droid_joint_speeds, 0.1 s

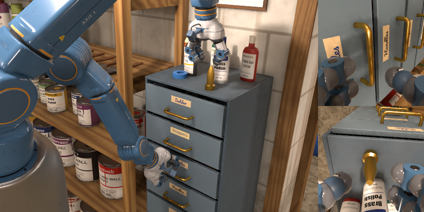R joints 3 39 5 67 -26 66 -82, 613 -234 459, 17 0 -98, -1 100 0, 40, tips 0 -32 116, 15 31 117, -15 31 117. L joints -51 101 -23 74 -107 25 156, 526 -160 69, 70 1 -71, -71 0 -70, 30, tips 0 27 116, 15 -26 118, -15 -26 118. Torso joints 467. Camera -175 -744 692, 69 61 -39, 66 -75 1

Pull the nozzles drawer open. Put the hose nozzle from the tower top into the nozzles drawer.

[-0.01, 0.00, 0.00, -0.02, 0.00, 0.02, 0.00, 0.65, 0.000, 0.000, 0.000, 0.000, 0.000, 0.000, 0.000, 0.000, 0.000, 0.00, 0.01, 0.00, -0.01, -0.01, 0.00, 0.00, 0.75, 0.000, 0.000, 0.000, 0.000, 0.018, 0.000, 0.000, 0.018, 0.000, 0.000]
